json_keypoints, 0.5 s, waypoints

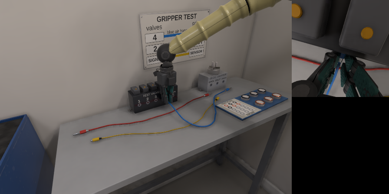R 809 -195 936, -1 0 -100, -38 -92 0, 13. Base. Camera 378 364 1311, 65 -62 -45, -71 -70 -8
{"arm": {"points": [809.7, -195.5, 1056.4, 815.2, -179.6, 936.4, 802.5, -210.3, 936.4]}, "base": [0.0, 0.0, 0.000]}

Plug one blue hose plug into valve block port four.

{"arm": {"points": [812.7, -196.4, 1056.3, 816.5, -186.8, 936.3, 809.0, -205.3, 936.3]}, "base": [0.4, 0.0, 0.001]}
